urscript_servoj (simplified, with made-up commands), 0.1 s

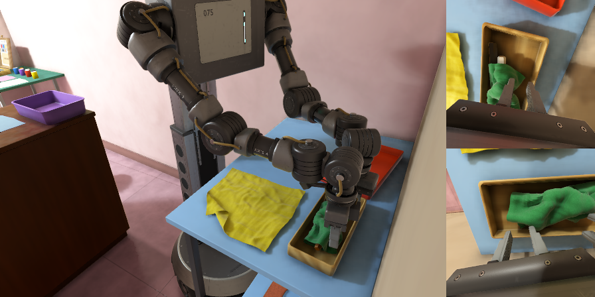R joints 40 -11 -14 52 -4 -90 -2, 633 -80 65, 4 1 -100, -41 91 -1, 36. L joints 36 -12 -13 57 -26 -96 -33, 590 50 63, 0 0 -100, 97 23 0, 26. Torso joints 849. Base. Camera 874 -586 623, -70 51 -49, 62 78 -7
right: servoj([0.6924, -0.1940, -0.2392, 0.9059, -0.0738, -1.5780, -0.0427])
right: rq_move(172)
left: servoj([0.6311, -0.2157, -0.2185, 0.9951, -0.4592, -1.6693, -0.5745])
left: rq_move(195)
set_torso([0.849])
set_base([0.000, 0.000, 0.0000])

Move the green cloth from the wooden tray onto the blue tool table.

right: servoj([0.6843, -0.2045, -0.2250, 0.9119, 0.0051, -1.5759, 0.0490])
left: servoj([0.6380, -0.2209, -0.2168, 0.9770, -0.4552, -1.6614, -0.5760])
